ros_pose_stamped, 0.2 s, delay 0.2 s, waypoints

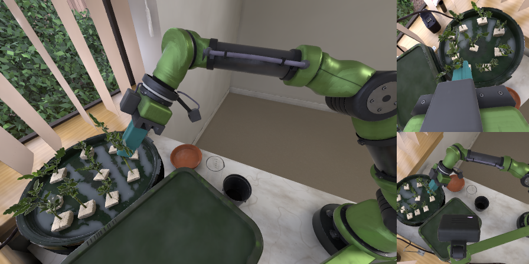R 291 542 1031, -16 65 -74, 99 12 -12, 3. Camera 58 471 1253, 69 -26 -67, -35 -94 0
pose: {position: {x: 0.2910, y: 0.5424, z: 1.0309}, orientation: {x: -0.635, y: -0.683, z: -0.197, w: 0.303}}
gripper: {position: 0.0030}

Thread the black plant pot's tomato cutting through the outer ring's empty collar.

pose: {position: {x: 0.2912, y: 0.5423, z: 1.0304}, orientation: {x: -0.635, y: -0.682, z: -0.197, w: 0.303}}
gripper: {position: 0.0046}
